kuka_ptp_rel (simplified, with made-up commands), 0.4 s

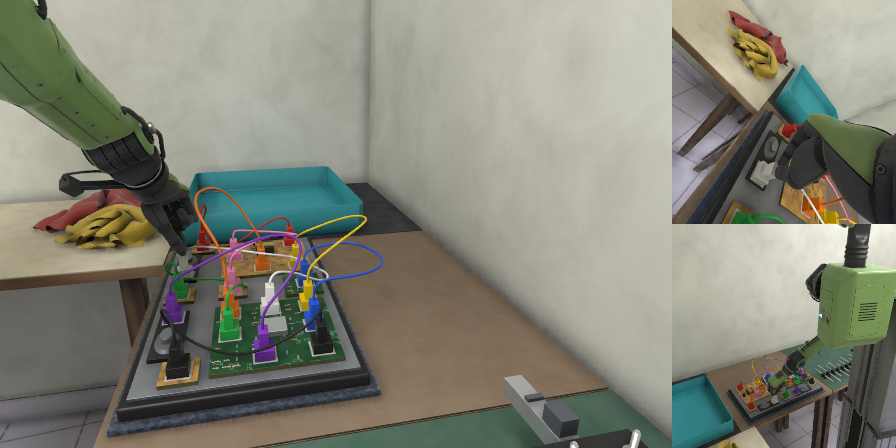R joints -45 28 105 -20 6, 222 -314 90, 9 -26 -96, 96 27 2, 0, tips 15 41 123, 17 55 124, 6 43 71, -10 40 63. Torso joints 920. Base. Camera -432 -649 359, 94 11 -32, 11 -99 -1

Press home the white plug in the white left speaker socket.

PTP_REL {A1 0.22, A2 -0.22, A3 -0.52, A4 0.33, A5 -0.23}
SET_thumb({thumb_x 0.2, thumb_y 8.4, thumb_z -3.4})
SET_index({index_x 0.7, index_y -7.4, index_z -2.4})
SET_middle({middle_x 0.1, middle_y -0.1, middle_z -3.5})
SET_ring({ring_x -1.0, ring_y 0.0, ring_z -1.8})
